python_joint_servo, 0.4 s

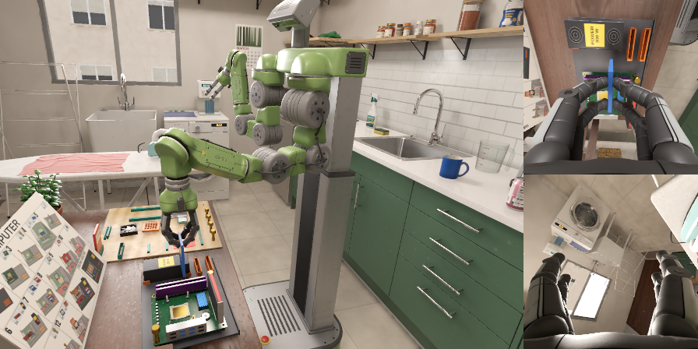R joints 72 -5 86 86 114 155 -6, 221 -632 1230, 24 -75 -62, 74 56 -39, 126, tips 18 -74 147, 18 74 147, -18 74 147, -18 -74 147. L joints 20 -15 91 38 64 -152 48, 476 340 927, 0 0 -100, -100 -8 1, 1, tips 18 8 146, 18 -9 146, -18 -9 146, -18 8 146. Torso joints 668. Base. Camera 491 1096 1381, -28 -90 -34, -96 28 4
right.servo_j([1.262, -0.091, 1.507, 1.504, 1.992, 2.705, -0.096])
right.gripper.move(0.126)
right.move_thumb(0.018, -0.074, 0.147)
right.move_index(0.018, 0.074, 0.147)
right.move_middle(-0.018, 0.074, 0.147)
right.move_ring(-0.018, -0.074, 0.147)
left.servo_j([0.349, -0.264, 1.594, 0.663, 1.117, -2.660, 0.842])
left.gripper.move(0.001)
left.move_thumb(0.018, 0.008, 0.146)
left.move_index(0.018, -0.009, 0.146)
left.move_middle(-0.018, -0.009, 0.146)
left.move_ring(-0.018, 0.008, 0.146)
torso.move(0.668)
base.move(0.000, 0.000, 0.000)

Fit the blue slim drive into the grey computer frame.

right.servo_j([1.293, -0.081, 1.494, 1.506, 2.020, 2.709, -0.101])
left.servo_j([0.347, -0.301, 1.619, 0.689, 1.118, -2.662, 0.845])
left.gripper.move(0.000)
left.move_thumb(0.018, -0.013, 0.135)
left.move_index(0.018, 0.022, 0.127)
left.move_middle(-0.018, 0.022, 0.127)
left.move_ring(-0.018, -0.022, 0.127)
base.move(-0.019, -0.017, 0.000)
